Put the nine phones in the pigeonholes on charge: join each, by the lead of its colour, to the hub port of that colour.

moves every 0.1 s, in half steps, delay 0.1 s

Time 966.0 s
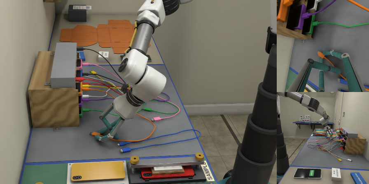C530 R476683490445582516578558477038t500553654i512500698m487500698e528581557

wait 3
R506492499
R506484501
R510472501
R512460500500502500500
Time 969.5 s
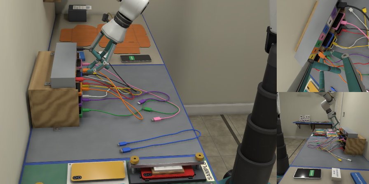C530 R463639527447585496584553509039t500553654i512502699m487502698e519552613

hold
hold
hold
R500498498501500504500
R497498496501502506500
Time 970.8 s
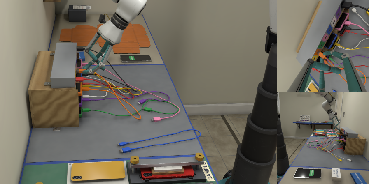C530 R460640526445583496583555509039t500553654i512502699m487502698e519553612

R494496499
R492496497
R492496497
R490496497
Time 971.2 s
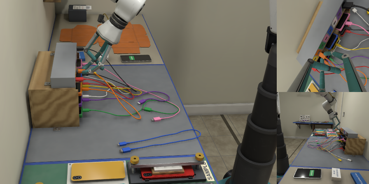C530 R459639526445584496583555509039t500553654i512503699m487504699e519553611

R492496497
hold
hold
hold
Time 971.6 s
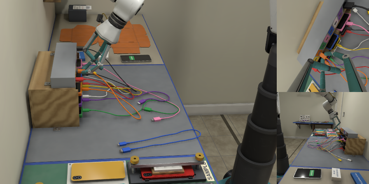C530 R458639526445584496583555509040t500553654i512505699m488506699e519553611

R496496499
R494496499
R492494497
R490494497
R488494498
R486494498
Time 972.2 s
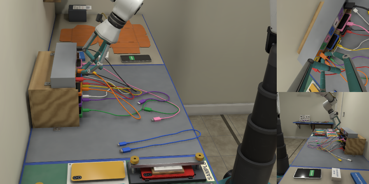C530 R458639526445584496583555509041t500553654i512506699m488507699e519553611

hold
hold
hold
hold
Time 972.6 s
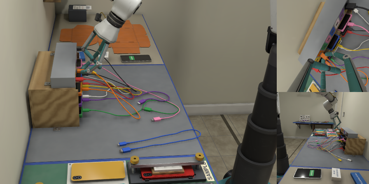C530 R457638525446584496583555509042t500553654i512508700m488509699e519553611

hold
R490498499
R488498500
R486498498
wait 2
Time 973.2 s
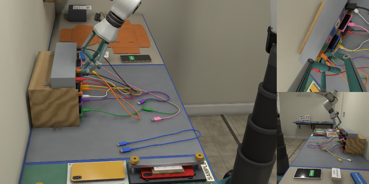C530 R456638525445584496583555509042t500553654i512508700m488509699e519553610

hold
hold
hold
Ri504502500m497502500
Ri505503500m495503500
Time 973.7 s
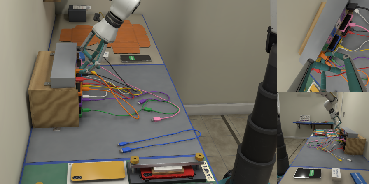C530 R456638525445584496583555509042t500553654i512508700m488509699e519553610

Ri506503500m494503500
Ri502501500m497501500
Ri499499500m501498500
Ri497498500
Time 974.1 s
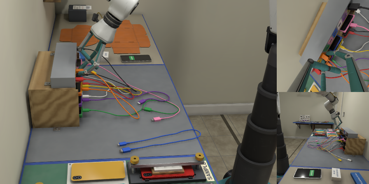C530 R454639525445584496583555509051t500553654i518511700m482512699e519553610

Rm502498501
Ri499499500m501498501
hold
hold
hold
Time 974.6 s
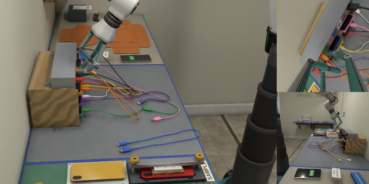C530 R455638525445583496583555509046t500553654i515509700m485509700e519553610

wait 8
R506492501
R508488501
R518478501
R533472503e502482514
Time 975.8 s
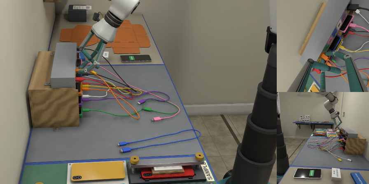C530 R455637526445583496583555509046t500553654i515509700m485509700e519552611

R561464503
R591464499500498500500
R613476481498492500500
R622492462498488500500
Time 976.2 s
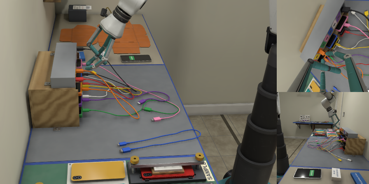C530 R466633525445583495583555510046t500553654i515509700m485509700e519549614

R621510440498482500500
R617522426500480502500
R614530421500478502500e488516447
R611532419500478502500e489518437
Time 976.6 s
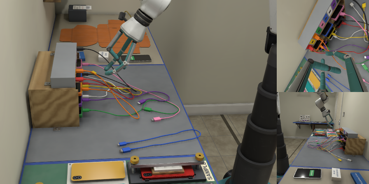C530 R481635517445583490581556516046t500553654i515509700m485509700e519551611

R611532419498476500500e492522434
R609534417498476500500e494526430
R601542418498478500500e496532430
R592552422498478500500e499536427
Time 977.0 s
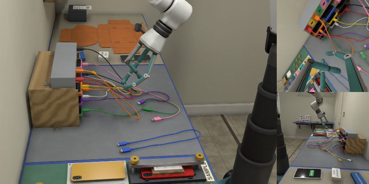C530 R499641502446582483578557526046t500553654i515509700m485509700e517555597

R567566432498482500500
R542580441498484500500
R515590453498488500500
R499594464498490502500
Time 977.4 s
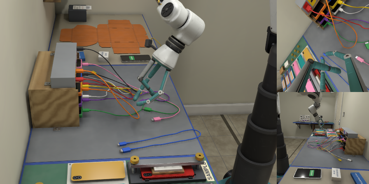C530 R507650493447582478576557532046t500553654i515509700m485509700e517560589

R490588471
R489580477500494502500e509540478
R489566481500496500500e508530483
R491552483500496500500
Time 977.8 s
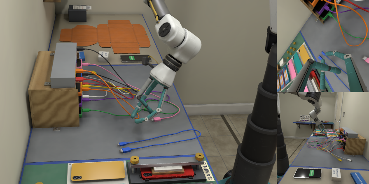C530 R505664488448582476574558535046t500553654i515509700m485509700e518568584

R494538487
R497528490
R499516494
R501510496
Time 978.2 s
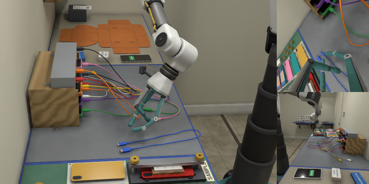C530 R504670486448582475574557536046t500553654i515509700m485509700e519571582

hold
R502500500
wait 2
R495504491500502500500
R487514482500504500500
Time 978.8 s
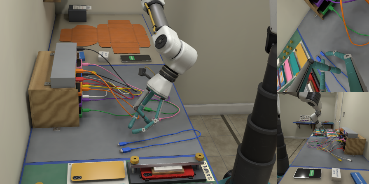C530 R503671486448582475574557536046t500553654i515509700m485509700e519572581

R479524469500508500500
R474532461500510500500
R476532463
R480532473500508500500
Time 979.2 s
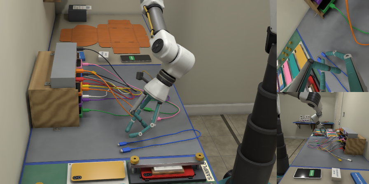C530 R500675482448582477575557533046t500553654i515509700m485509700e521575576

R488528488
R493522497
R497516505
R499510506
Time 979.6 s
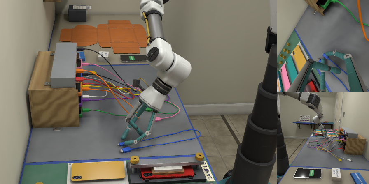C530 R497679480447582479576557531046t500553654i515509700m485509700e522578574

R501510506
R503510504
R502512502
R502512500m501501500
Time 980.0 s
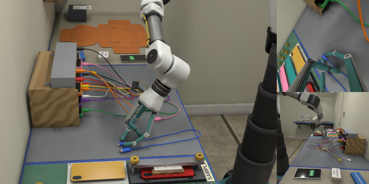C530 R497681481447582479576557531045t500553654i515509699m484508700e522578574

R502510500m501502499
R500512500i500502501m501504500
Ri500505501m500507500e500500498
Ri500507502m500509501
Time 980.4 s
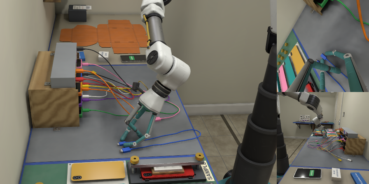C530 R497682481447582478576557531044t500553654i515506699m485506698e523579574

Ri500510503m500512502
R500508500500500500500i501512504m500514503
R502510500
hold
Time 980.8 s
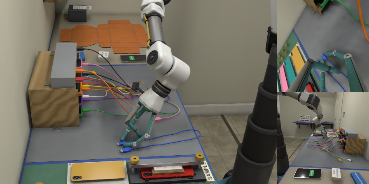C530 R497681481446582478576558530046t500553654i515509699m485509699e522578573

Ri488493498m512492498
Ri478487491m521487491
Ri480489491
Ri485498494m515499494
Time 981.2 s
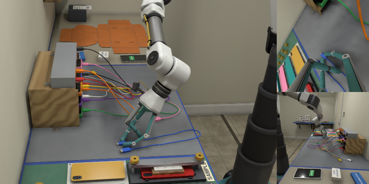C530 R497683481447582478576557531036t500553654i510500698m490501697e523579573

Ri484500495
hold
Ri484498495m515501496
hold
hold
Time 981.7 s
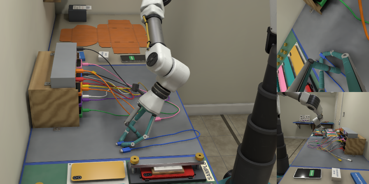C530 R497683481447582478576557531036t500553654i510499697m489500697e522579573

hold
R504492499
R504484501500502500500
R507470503500506500500
R509458507500510502500
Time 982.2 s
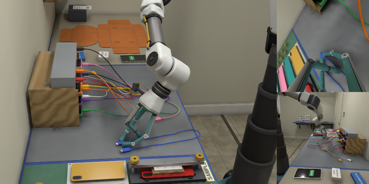C530 R497681481447582479576557530036t500553654i510499697m490503698e522578574

R514446516500516502500
R520438527500524500500
R523434545500534500500
R525436561500542500500
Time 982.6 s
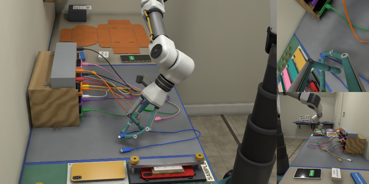C530 R499673485445582484579557522036t500553654i509497697m490506698e521575575

R527442575500548500500e492482517
R528446583502552500500
R531448584502552500500
R528450583502552502500
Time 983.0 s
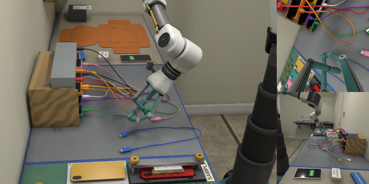C530 R503665498443582498582557501030t500553654i497494692m500505695e520573578

R521462564500540502500
hold
hold
hold
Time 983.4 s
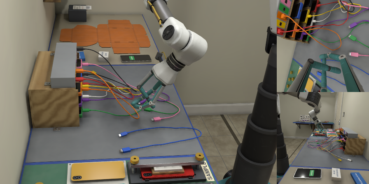C530 R506661506443582508581558488030t500553654i497494692m500505695e520573580

hold
hold
hold
hold
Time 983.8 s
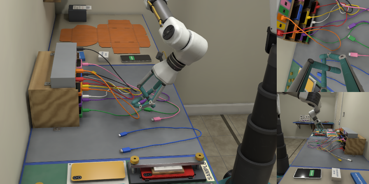C530 R506661506443582509581558487030t500553654i497494692m500505695e520573580

hold
hold
Ri504506504m500497501
Ri518515507m485503504
hold
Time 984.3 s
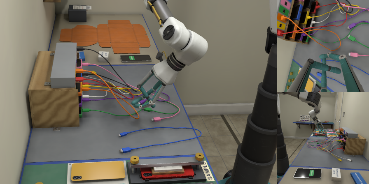C530 R506661506443582509581558487030t500553654i499495694m499506697e520573580

Ri513510504
hold
hold
hold
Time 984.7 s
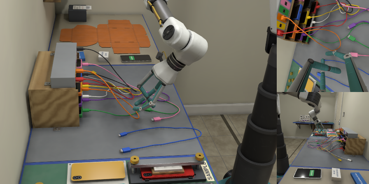C530 R506661506443582508581558487045t500553654i515509700m485508699e520573580

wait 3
R502500500500494500500
R504504497500490500500
R503510495500480500500
R503514493500474500500
R501520492500466500500
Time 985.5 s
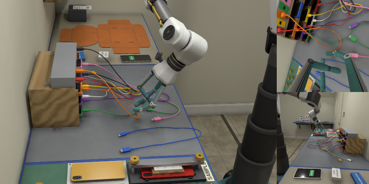C530 R506662505443582504581558493045t500553654i515509700m485508699e520573582

R501524490500460500500
R500528488500454500500
R500528488500452500500
R501526490500454500500
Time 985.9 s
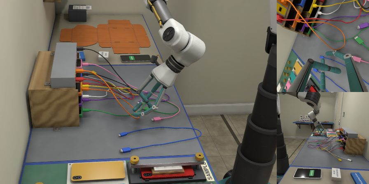C530 R505666503443582494581558509045t500553654i515509700m485508699e519572585

R501522490500460500500
R501520492500466500500e498490527
R501516492500474500500
R501510494500480500500
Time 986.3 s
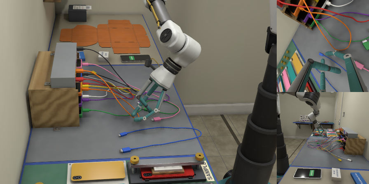C530 R505669501445582482578558525045t500553654i515509700m485508699e519572590

R501506496500486500500
R503504495500490500500
R504502497
hold
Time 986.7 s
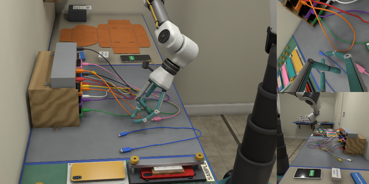C530 R505671500447582478576558531045t500553654i515509700m485508699e519570592

hold
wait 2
R493504493500494500500
R484512484500488500500
R470522472500482500500
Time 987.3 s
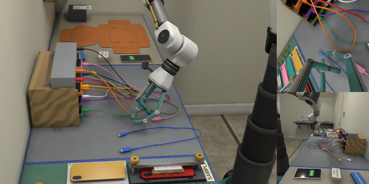C530 R505671500447582477575557533045t500553654i515509700m485508699e519571592

R463530465500476500500
R465536467500478500500
R472536474500482500500
R481534483500488500500e503510490
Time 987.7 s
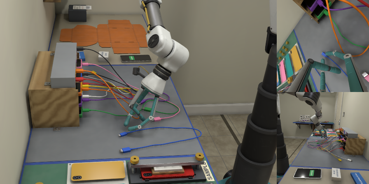C530 R499677494451582471571557542045t500553654i515509700m485508699e519572591

R490530489e503510492
R497524494e503510493
R502520498e503510495
R504514499
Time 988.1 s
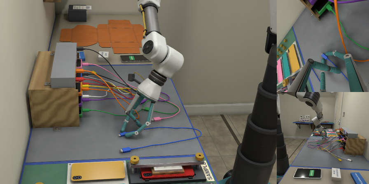C530 R497681493452582470570557544045t500553654i515508699m485508699e519573589

R502512500m499501501
Ri500504501m499504501
Ri499507502m498506503
Ri499510502m497509503
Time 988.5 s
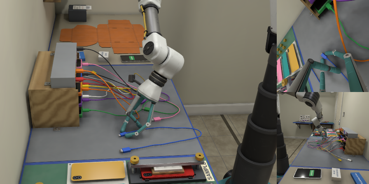C530 R498682493452582469569557544044t500553654i516506699m486506699e520573589

Ri498512503m496511504
Ri498514503m495512504
hold
R502516500500500500500i488493498m512493498
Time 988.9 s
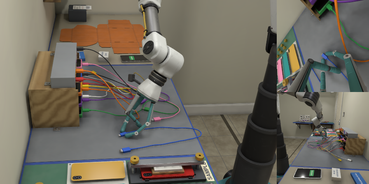C530 R497681493451582469569558544046t500553654i515509700m485509700e520573589

R504516499i478487491m521486491
Ri480489491m520488491
Ri486499495m515499494
hold
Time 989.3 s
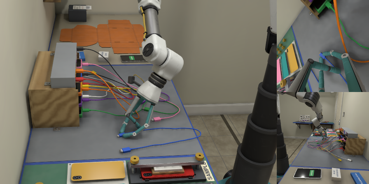C530 R497683493452582469569557544036t500553654i510499697m489499697e520574589

Ri486501496
Rm515501496
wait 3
R502494502500502500500
R502486502500506500500
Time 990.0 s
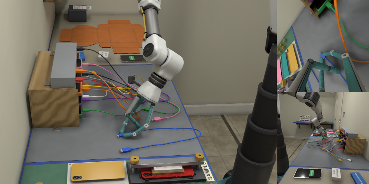C530 R497683493451582469569558543036t500553654i510500697m490500697e520574589

R502476500500510500500
R502464498500514500500
R502452498500518500500
R502442500500524500500
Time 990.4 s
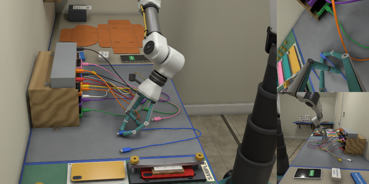C530 R497679493450582472572558539036t500553654i510501698m490502698e520573589

R500434502502530500500e494478485
R499426506502538502500e493474479
R499422508500544502500e493472477
R500420514500548502500
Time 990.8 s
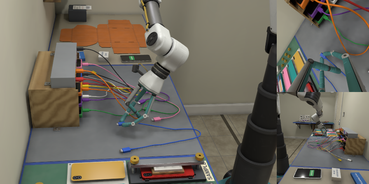C530 R496669494446582481577558526036t500553654i510501698m490502698e519570586

R500422524500550500500
R497422537500552500500
R496430553502550500500
R493436564502548500500
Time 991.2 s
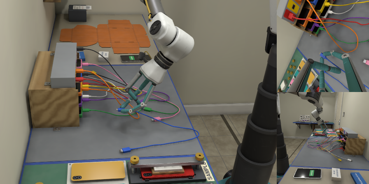C530 R496659499443582494581557508036t500553654i510501698m490502698e518567584

R491444574502544500500
R491450578500540500500
R488456585500538500500
R486460587500536502500e498480553
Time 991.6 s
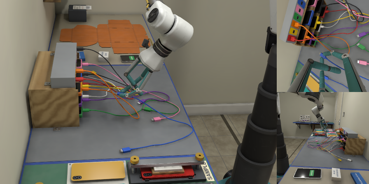C530 R494651511443582507581557489036t500553654i510501698m490502698e517564588

R483468589500532502500e500482557
R481478590502530500500e501482563
R479488592502526500500
R475494593502524500500
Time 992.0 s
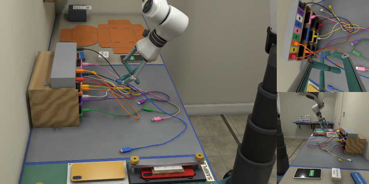C530 R491646525445582516578557476036t500553654i510501698m490502698e517562596

R471500589
R464504586
R456510575500494500500
R446514562500478500500
